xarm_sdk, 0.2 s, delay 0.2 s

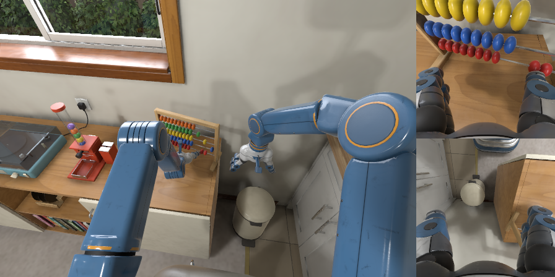R 509 -87 995, 0 0 -100, 0 100 0, 115, tips 0 -72 116, 15 70 117, -15 70 117. L 655 224 836, 81 10 -58, 13 -99 0, 115, tips 0 72 116, 15 -71 117, -15 -71 117. Camera 60 11 1601, 68 10 -73, 14 -99 0
right.set_servo_cartesian([509.3, -86.6, 995.1, -180.0, 0.0, -180.0])
right.set_gripper_position(850)
right.move_thumb(0.0, -71.6, 115.8)
right.move_index(15.3, 70.4, 117.4)
right.move_middle(-15.3, 70.4, 117.4)
left.set_servo_cartesian([654.7, 223.6, 836.2, 179.5, -54.8, 7.8])
left.set_gripper_position(850)
left.move_thumb(0.0, 71.8, 115.6)
left.move_index(15.2, -70.6, 117.3)
left.move_middle(-15.2, -70.6, 117.3)

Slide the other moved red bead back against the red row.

right.set_servo_cartesian([509.3, -86.5, 995.1, -180.0, 0.0, -180.0])
left.set_servo_cartesian([670.2, 220.2, 824.6, 179.5, -54.8, 7.9])
left.move_thumb(0.0, 72.0, 115.6)
